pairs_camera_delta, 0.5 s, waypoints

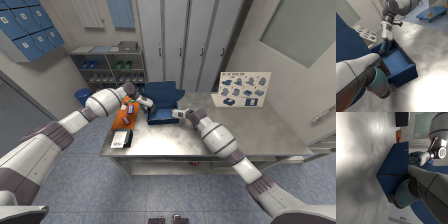R 79 -3 919, 4 -23 97, -100 -4 3, 4, tips 21 49 152, 30 72 154, 6 74 154. L -156 7 904, 0 66 75, -100 5 -4, 3, tips 20 -45 152, 25 -68 154, 7 -69 154. Base. Head 0 48. Camera 1532, 0 -67 -74

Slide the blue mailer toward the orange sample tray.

R: position x=+1 y=+0 z=-1 rotation rx=+0.2 ry=-0.2 rz=+0.1 grip=-4 thumb thumb_x=+6 thumb_y=+33 thumb_z=-16 index index_x=-1 index_y=-20 index_z=-9 middle middle_x=+0 middle_y=-11 middle_z=-5 | L: position x=+1 y=+0 z=-1 rotation rx=-0.1 ry=-0.3 rz=+0.1 grip=-3 thumb thumb_x=+7 thumb_y=-36 thumb_z=-17 index index_x=+3 index_y=+23 index_z=-11 middle middle_x=+0 middle_y=+12 middle_z=-6 | base forward=+7 left=+21 turn_left=+0.0 | head pan=+0.1 tilt=+0.0
